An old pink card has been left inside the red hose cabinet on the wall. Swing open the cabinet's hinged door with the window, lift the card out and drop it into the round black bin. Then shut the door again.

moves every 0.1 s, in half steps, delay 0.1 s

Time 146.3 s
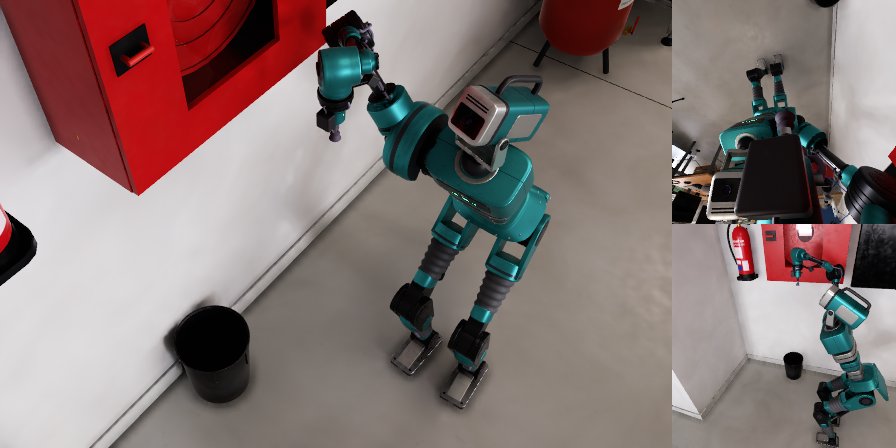C552 R500775518500600500420500560040e507762582

hold
R497504495499500498500
R494510486497500495500e484508491
R488524469495500488500e466518480
R481538451494502479500e450530466
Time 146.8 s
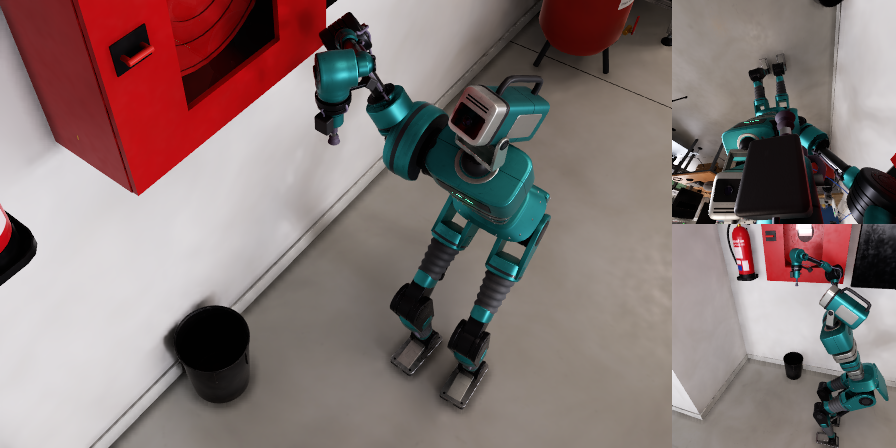C552 R499776516503600499420503560040e505763581

R475552430492502471500e440542451
R467566413491502462500e437550438
R461574407491502453500e437562431
R456580408490504449500e437576425
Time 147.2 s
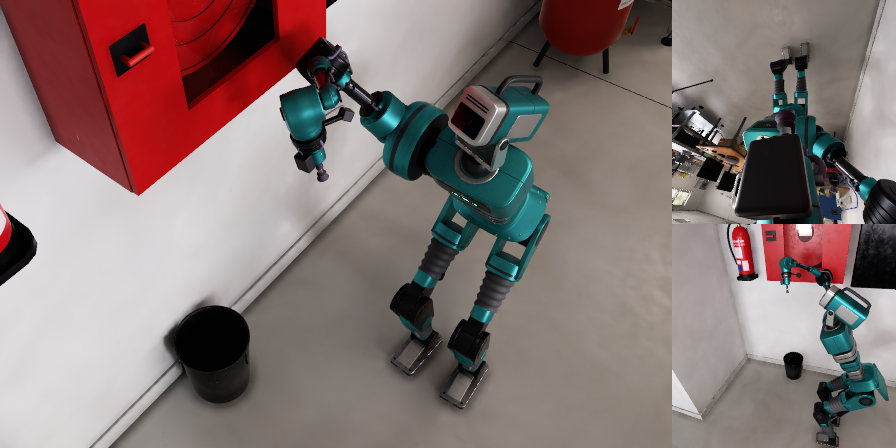C552 R493789499528596493425526561040e493772570

R451588412487506446500e441590432
R448594422484508441500e447596440
R446596436480512440500e459590463
R446596451475520445500
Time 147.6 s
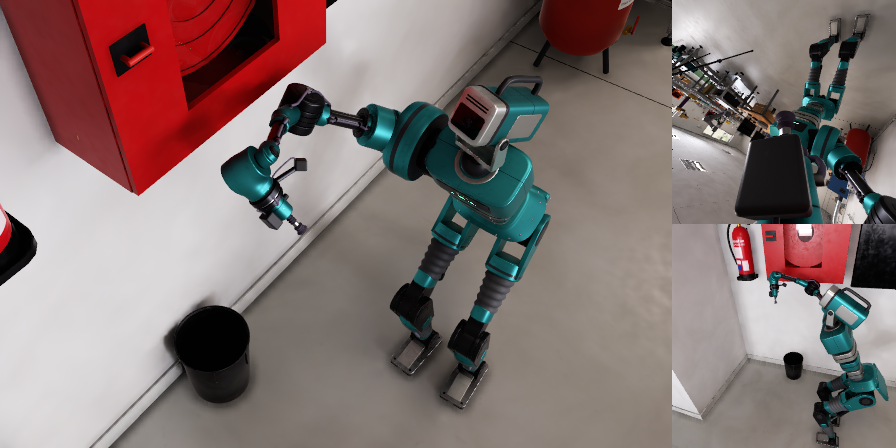C552 R482809481564574482447560560040e480790555

R449584476469532455500
R454566507468544468500
R461542534468554480500
R468520551472558490500
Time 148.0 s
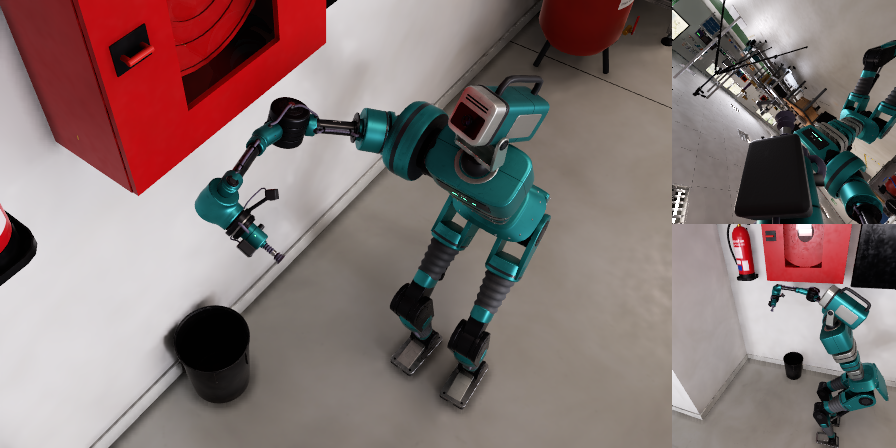C552 R471826478573545450484584552040e472807561

R472502565475560495500
R470492574473560494500
R468484580469558493500
R467480582465556492500
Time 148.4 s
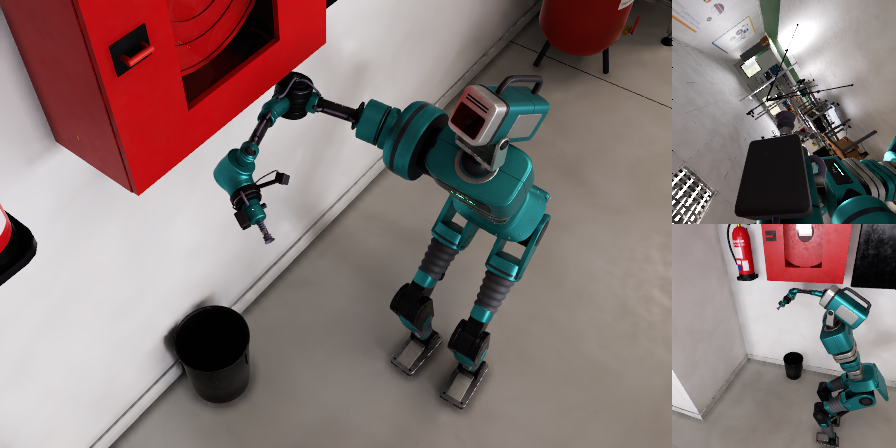C552 R464826493544527414509593535040e474815594

R465476582462552489500
R460474580459550490500
R454472570459546492500
R452472557459540492500
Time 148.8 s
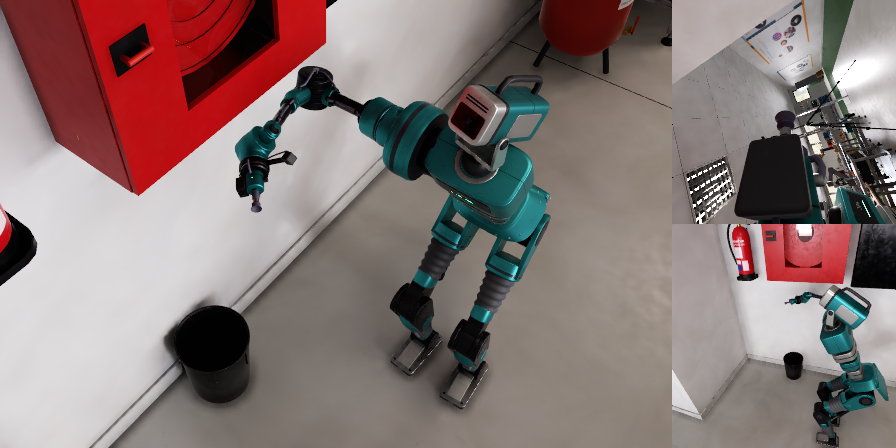C552 R456820511507497400523597499040e486830617

R453474538462532493500e523552515
R458476521466526494500e508556494
R462476508466524496500e497554480
R465476498464524495500e492552472
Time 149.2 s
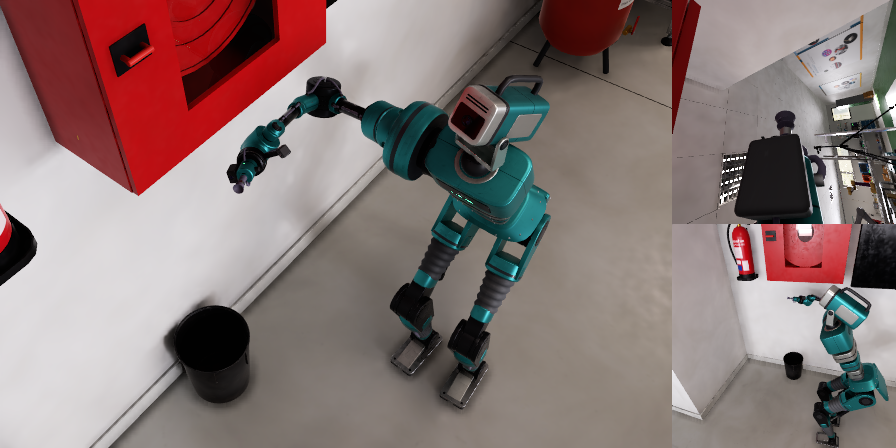C552 R446814518483470406524591466040e491842622

R465474492462524493500e486548462
R464470487459526490500e481544453
R470466483455530489500e475538445
R470466481451534483500
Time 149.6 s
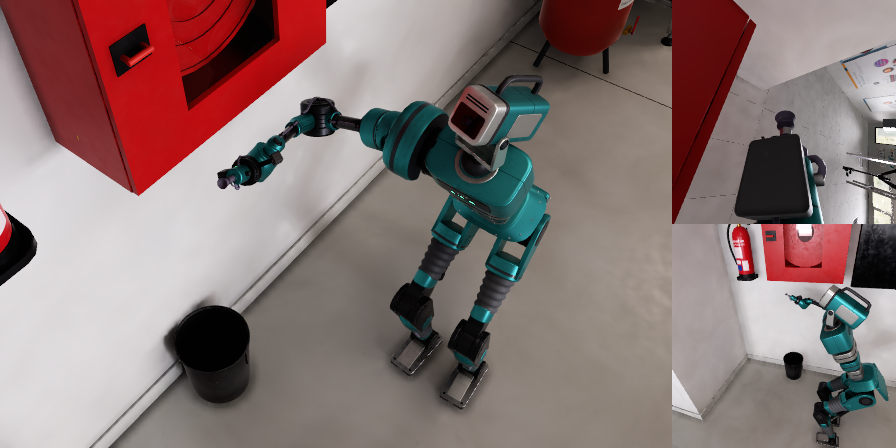C552 R438808516463446425520575437040e488852613

R475464478449538481500
R484462476452540478500
R494462479454540474500
R501462482457538470500e497556349
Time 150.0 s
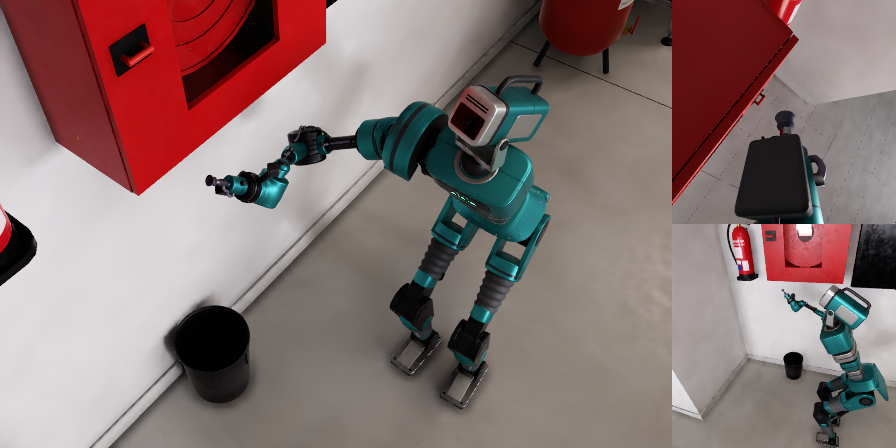C552 R434800511436432463506544410040e481860595

R507462483460538467500
R512462487460540465500
R519462493461538463500
R521464498461538461500
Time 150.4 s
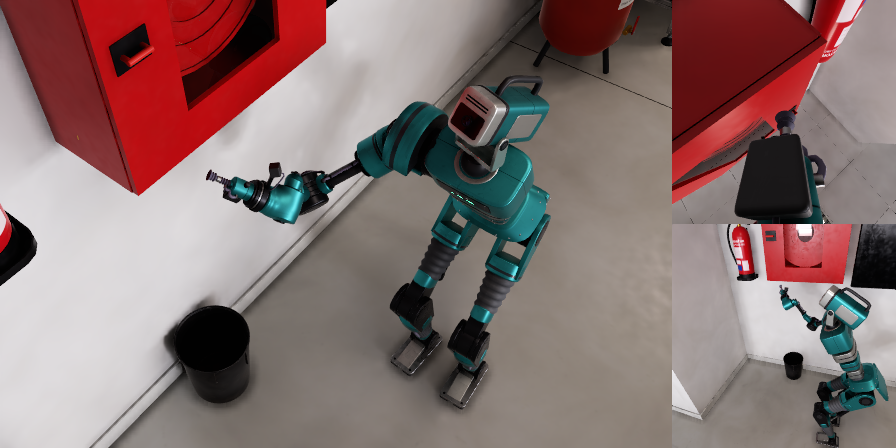C552 R435791508416446505485515402040e482868560

R520464504464538460500
R518464510466538461500
R511468518468536466500
R498474529474532474500e506432452
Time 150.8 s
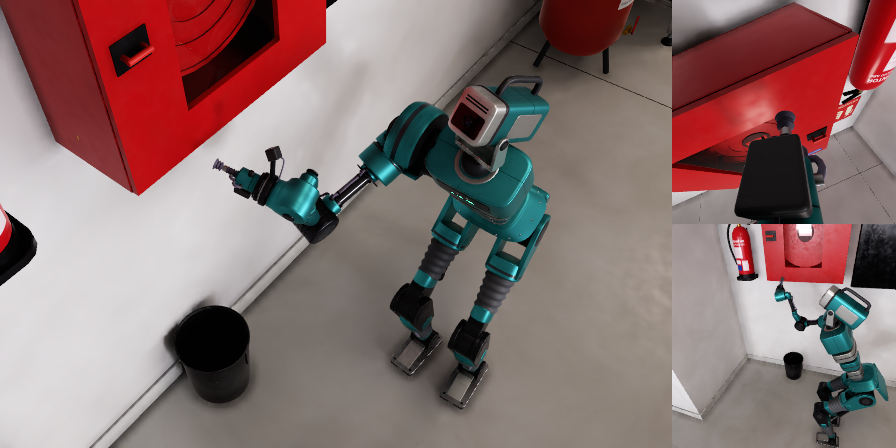C552 R440783509411479540460497408040e488857530

R489480530482524482500
R488488526489516488500
R492494514493508494500
hold
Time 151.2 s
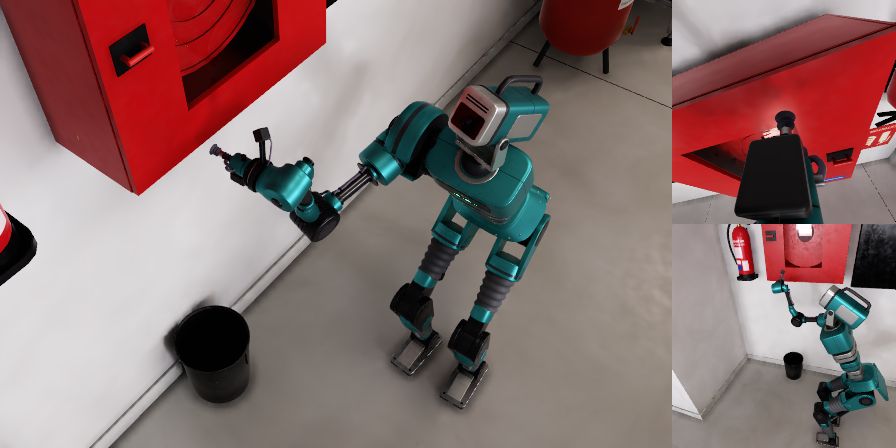C552 R438780515417496556445493417040e488845523

R499500502
hold
hold
hold
R496500505500502500500
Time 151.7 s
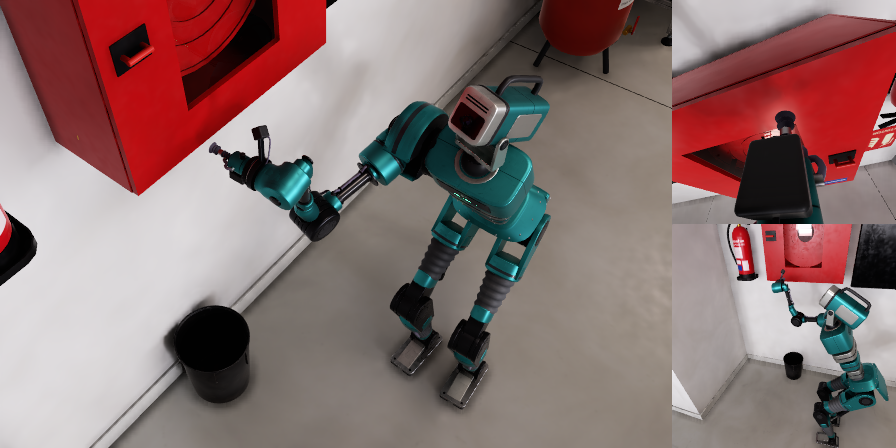C552 R438779515417496556445492417040e488845523

R492500512500504500460
R485498521499508502500
R477498529498510501500
R472498529498510501500
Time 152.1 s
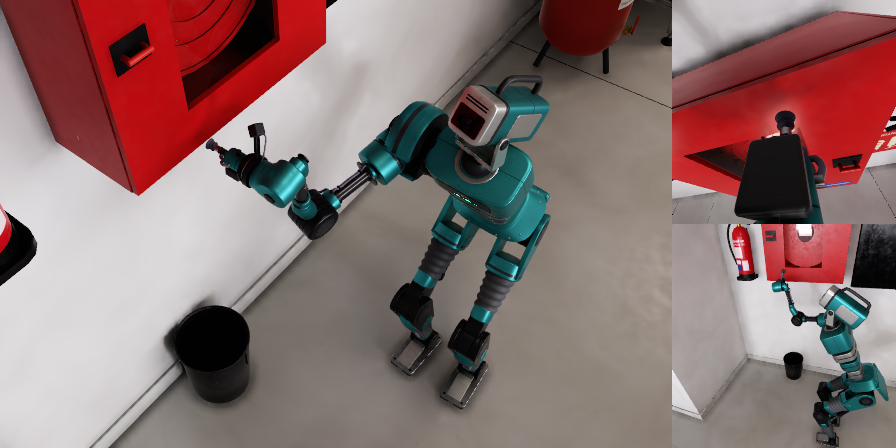C552 R435779518420496559441491420040e487844524

R474498526499510502500
R480500519
R484500512500502500500
R487500509
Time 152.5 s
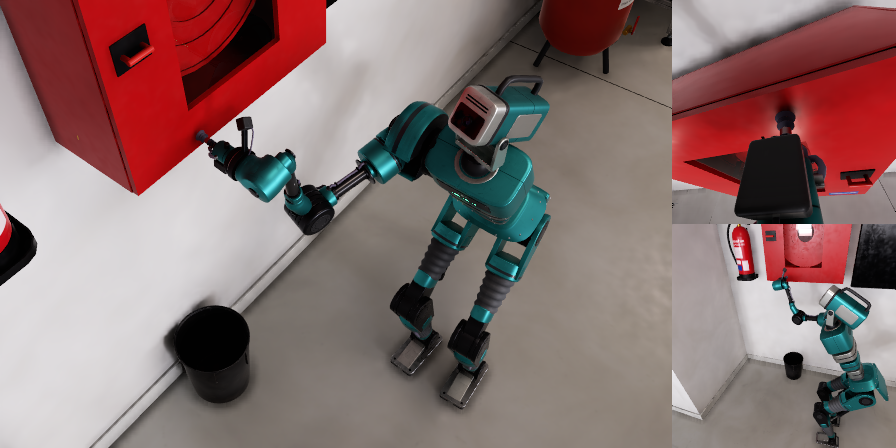C552 R430779523423496564437490423000e485843526

R491500508
R494500507e493498508
hold
hold
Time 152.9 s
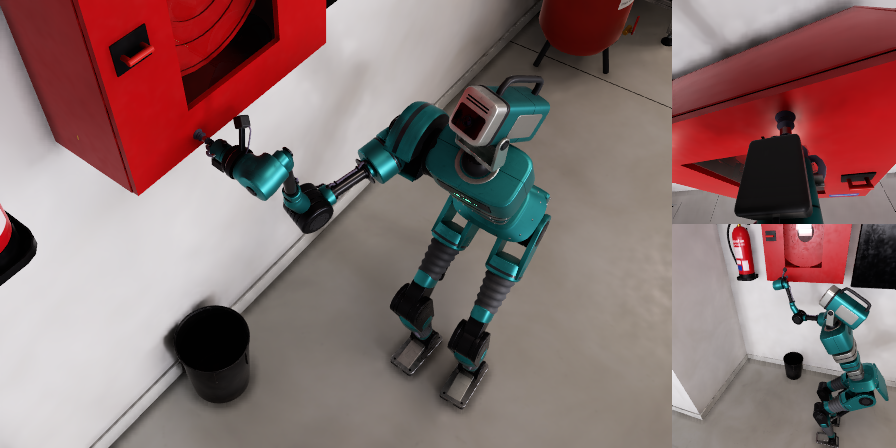C552 R429779524423496564437490423000e484843527

hold
R502500499500500500500
R511500493500496500500
R524500482500494500500
R537500475500490500500
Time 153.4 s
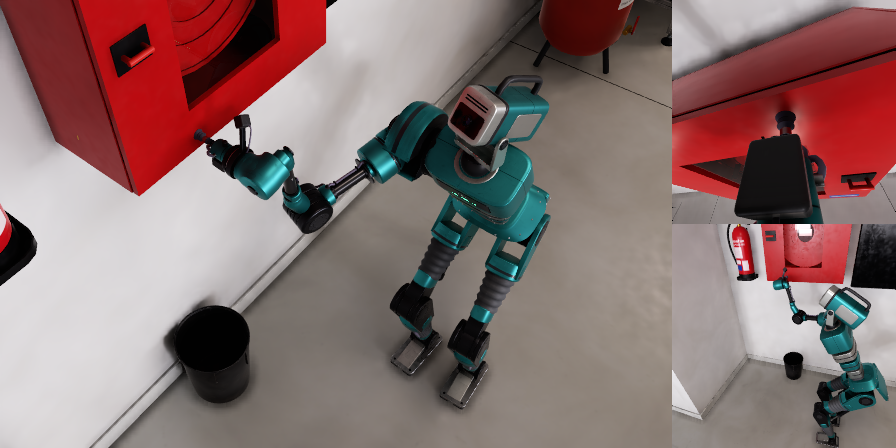C552 R429779524422496562438491422000e485843527

R554500466502486501500
R564500461501482502500e520516481
R570500460499480502500
R573500463500480500500e544518459
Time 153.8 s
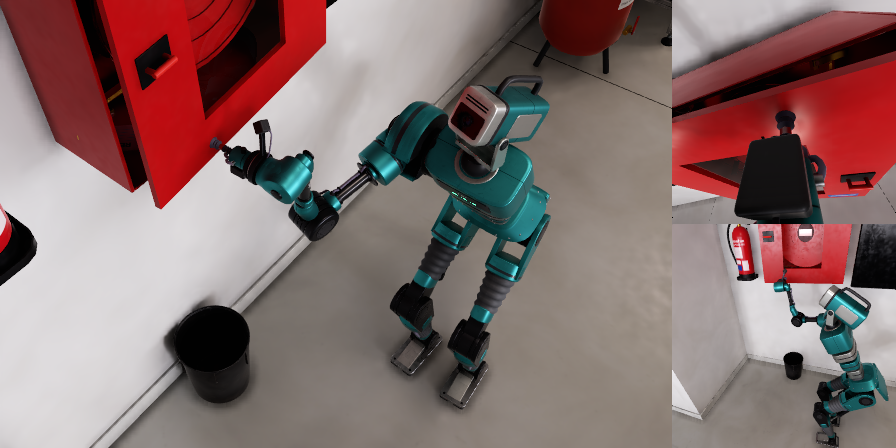C552 R440779517416496553447491416000e488846523

R572500467500480500500e548518458
R567500472500482500500
R554500481499486502500e537510473
R542500485499490502500e542510471
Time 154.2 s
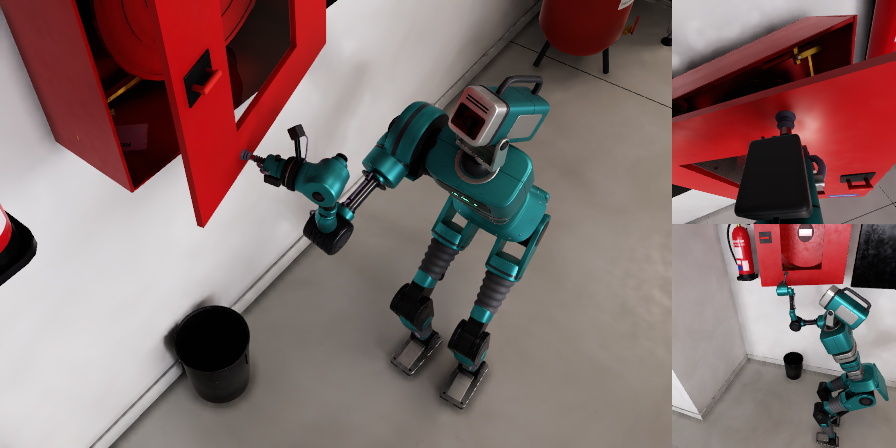C552 R455779509408496539461491408000e497849516

R528500492500494500500
R516500494500496500530
R507500498
hold
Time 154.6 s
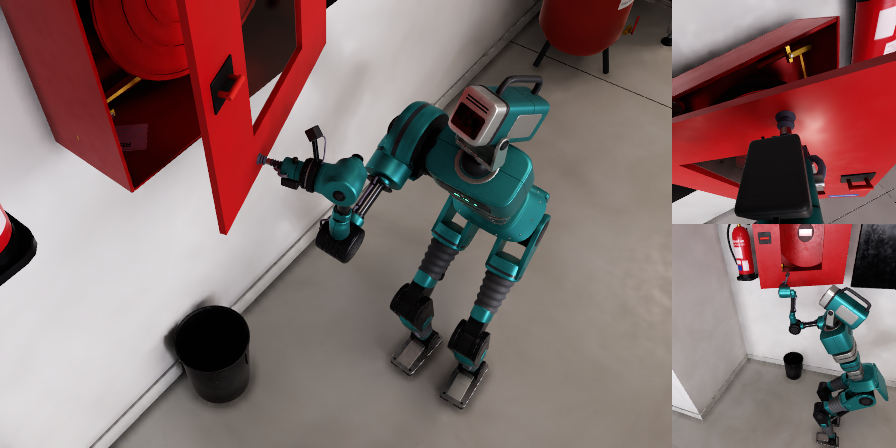C552 R462779507406496533467491406000e503851512

hold
hold
hold
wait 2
R504504501501504504500
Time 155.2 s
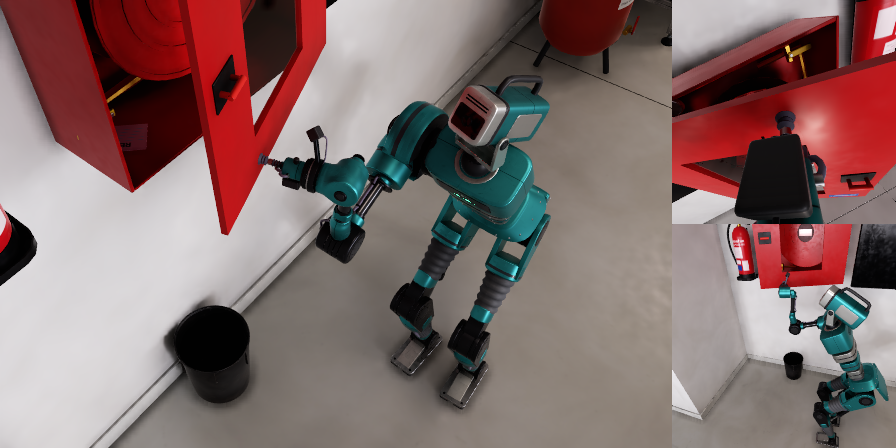C552 R462779507406496533467491406040e503851511

R510510501503510509500
R518520501506518516500
R525530501507528525500
R525540505508536536500
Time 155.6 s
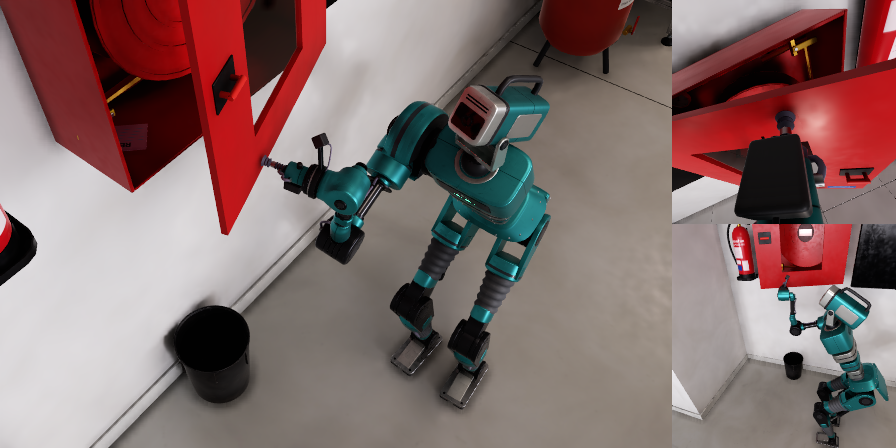C552 R465781507409488540461491409040e503855514

R523546513512542543500
R512548522514546546500
R500544529515546546500e460538580
R480536538515546548500e450522585
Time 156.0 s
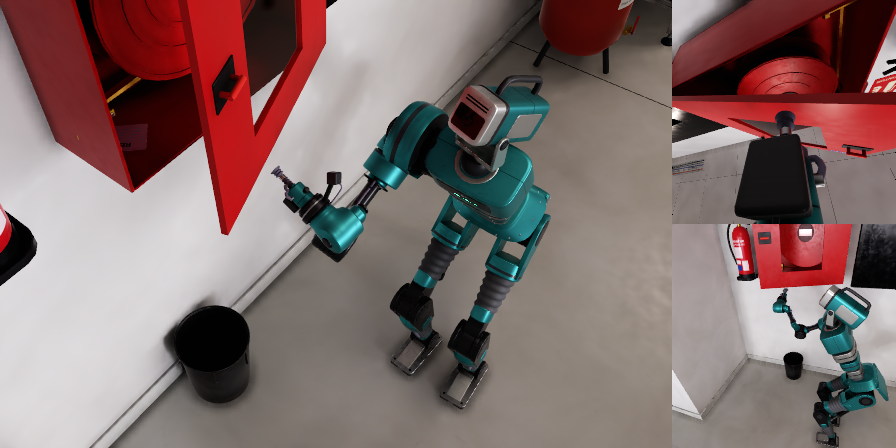C552 R469791510433459562439482423040e499868525

R466526544515544548500e448506585
R460512551517544547500
R457496554517544547500
R461476555517542549500
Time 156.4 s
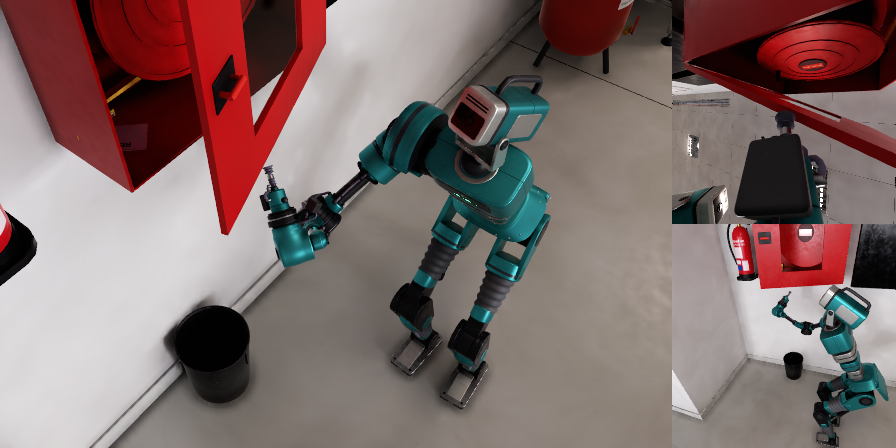C552 R463797520477433571426465443040e488870544

R469458554517540549500
R486446546517538547500
R504442537516536544500
R518452524512528537500
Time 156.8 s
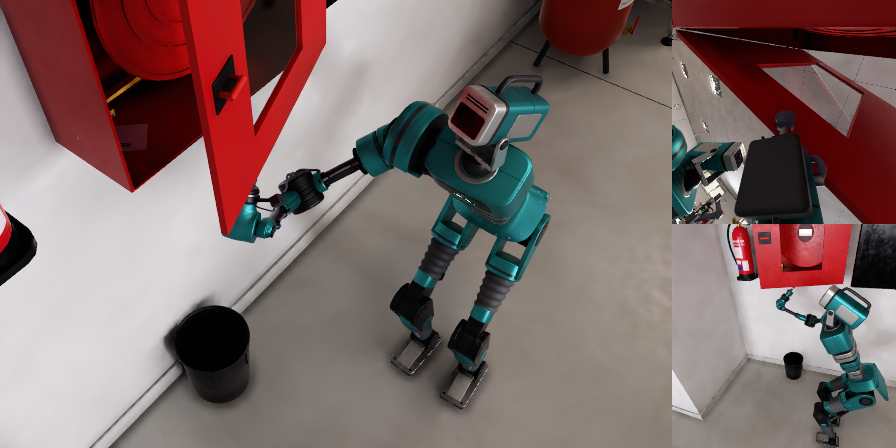C552 R457788531525425561428444460040e478860557

R528466512510518528500
R530480503506512521500
R532492497504508516500
R538498491502504513500e496494507
